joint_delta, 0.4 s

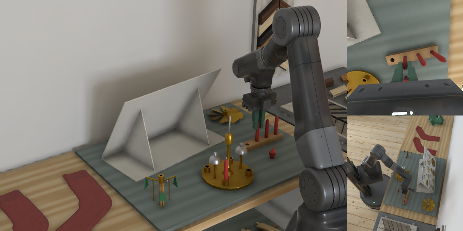R joints 44 38 82 0 60 -7, 385 -405 913, 0 0 -100, -60 -80 0, 12. Torso joints 411. Camera -128 1289 1806, 40 -80 -44, -90 -44 -1

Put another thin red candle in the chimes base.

R490464485500551506488
